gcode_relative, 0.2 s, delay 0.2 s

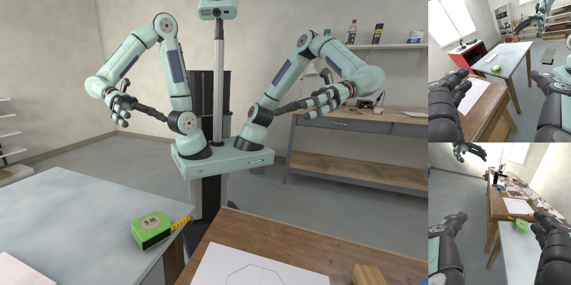R 286 -408 235, 80 51 -32, 58 -79 18, 138, tips 0 -79 178, 15 81 179, -15 81 179. L 536 -4 282, -8 -95 -29, -96 15 -23, 127, tips 0 76 177, 15 -73 178, -15 -73 178. Camera 1002 -450 395, -87 36 -34, 38 92 1

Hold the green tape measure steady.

T1 G91 G1 X41.5 Y-11.1 Z-13.3 A-0.7 B5.9 C1.5 S128.9
T1 M100 (thumb) 0.0 3.5 0.3
T1 M100 (index) 0.0 -3.9 0.7
T1 M100 (middle) 0.0 -3.9 0.7
T2 G91 G1 X1.3 Y-22.4 Z-8.4 A2.0 B-7.5 C-2.4 S101.0
T2 M100 (thumb) 0.0 -4.6 0.1
T2 M100 (index) 0.0 6.7 0.0
T2 M100 (middle) 0.0 6.7 0.0
